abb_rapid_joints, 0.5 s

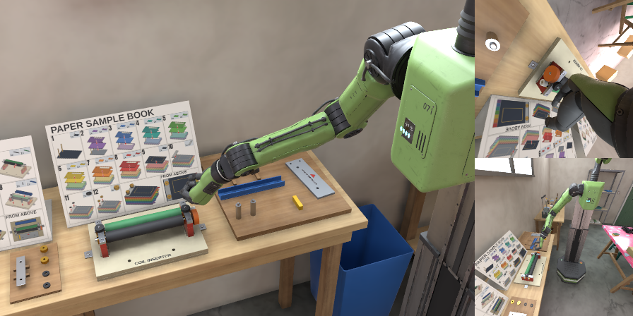R joints -13 38 93 -44 -63, 433 -507 134, 36 -87 -34, 56 49 -67, 15, tips 15 25 124, 15 66 125, 6 43 73, -10 40 65. Torso joints 899. Base. Camera 651 631 1052, -25 -77 -58, -95 31 -1
MoveAbsJ [-12.5,37.8,92.9,-44.0,-63.0], vmax, fine, tool0;
g_MoveTo 15.4;
Set_thumb [15.1,24.5,124.1];
Set_index [15.4,66.4,124.9];
Set_middle [6.2,43.5,73.1];
Set_ring [-9.9,40.3,64.9];
Set_torso [898.5];
Set_base [0.0,0.0,0.0];

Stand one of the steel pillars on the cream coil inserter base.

MoveAbsJ [-19.8,43.0,96.7,-43.8,-26.8], vmax, fine, tool0;
g_MoveTo 15.0;
Set_thumb [15.1,25.5,124.1];
Set_index [15.4,68.6,125.2];
Set_middle [6.1,43.5,74.1];
Set_ring [-9.9,40.3,65.2];
Set_base [-0.3,0.0,0.0];
